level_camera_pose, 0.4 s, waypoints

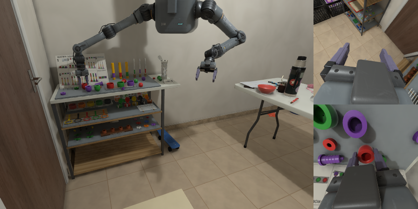R -626 441 1422, 0 100 0, -78 0 -63, 48. L 307 302 1071, -31 62 -72, -92 0 40, 94. Base. Camera 1326, 0 41 91, 100 0 0
R344610605500600500422500437048 L577575518469562428408500540094 B500500500

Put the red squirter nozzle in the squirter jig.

R350597606499600500430500428038 L577576518
